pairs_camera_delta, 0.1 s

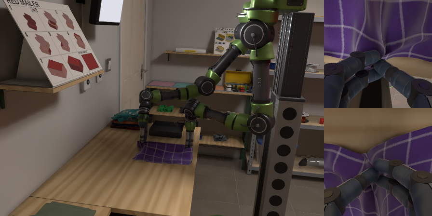R -106 177 1639, -4 96 27, 7 -27 96, 0, tips 0 -8 145, 12 4 146, -12 3 146. L 146 196 1612, -4 96 26, 8 -26 96, 0, tips 0 4 145, 12 -6 147, -12 -1 145. Base. Camera 678, 4 -96 -27

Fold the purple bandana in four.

R: position x=-1 y=-16 z=-5 thumb thumb_x=+0 thumb_y=+22 thumb_z=-12 index index_x=+0 index_y=-16 index_z=-8 middle middle_x=+0 middle_y=-16 middle_z=-8 | L: position x=-2 y=-16 z=-6 thumb thumb_x=+0 thumb_y=-21 thumb_z=-13 index index_x=+0 index_y=+19 index_z=-9 middle middle_x=+0 middle_y=+13 middle_z=-7
